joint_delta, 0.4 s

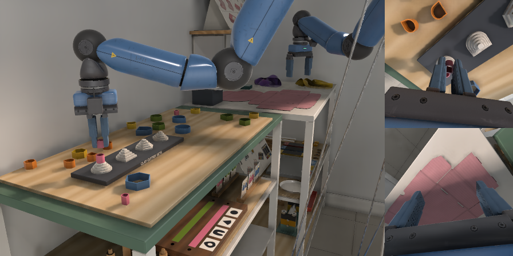R joints 7 29 85 0 -114 -7, 591 -276 152, 0 0 -100, 0 100 0, 94. L joints 64 21 86 0 -107 100, 292 647 85, 0 0 -100, -27 -96 0, 15. Torso joints 773. Base. Camera -490 789 335, 86 -43 -28, -45 -89 -2

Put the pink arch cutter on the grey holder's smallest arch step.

L458449564498488896495 B500500500
